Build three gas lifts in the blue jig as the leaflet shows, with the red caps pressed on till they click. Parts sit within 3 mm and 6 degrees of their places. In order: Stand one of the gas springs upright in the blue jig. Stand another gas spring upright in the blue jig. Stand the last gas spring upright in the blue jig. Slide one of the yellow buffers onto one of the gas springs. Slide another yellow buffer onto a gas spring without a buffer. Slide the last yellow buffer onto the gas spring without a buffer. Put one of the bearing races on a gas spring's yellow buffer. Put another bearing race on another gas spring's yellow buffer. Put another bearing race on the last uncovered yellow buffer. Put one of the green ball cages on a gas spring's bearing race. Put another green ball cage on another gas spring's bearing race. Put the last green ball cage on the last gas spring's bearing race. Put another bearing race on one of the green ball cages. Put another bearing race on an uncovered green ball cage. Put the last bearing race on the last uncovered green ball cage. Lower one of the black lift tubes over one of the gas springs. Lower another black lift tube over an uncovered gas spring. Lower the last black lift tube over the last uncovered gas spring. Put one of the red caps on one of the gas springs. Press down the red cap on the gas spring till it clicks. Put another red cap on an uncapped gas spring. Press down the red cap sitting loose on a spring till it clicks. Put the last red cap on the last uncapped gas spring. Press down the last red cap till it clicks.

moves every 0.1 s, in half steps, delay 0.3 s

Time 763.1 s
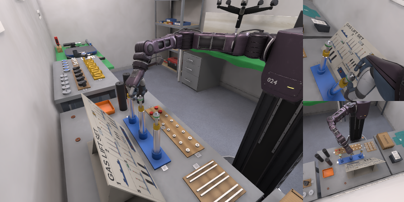C533 R485587386514599492440502420021t514516590i514562592m505537561r492535553l482534547e541544454

R563442536502508504500t500502500i500498500m500500501r500499501l501499502e538476563
R586466549504512504500t500504499i500496499m500500499r500500499l501500500e553484580
R588510551504514504500t500499500i500501500m500500501r500500501l500500501
R573556541506514504500
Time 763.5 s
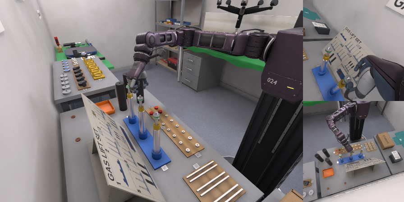C533 R489576388512599492438501422017t514518590i514560591m505537561r492534554l482533549e545540460

R549590528506514504500
R531608515506514504500
R522614509504514504500
R518616507504514504500
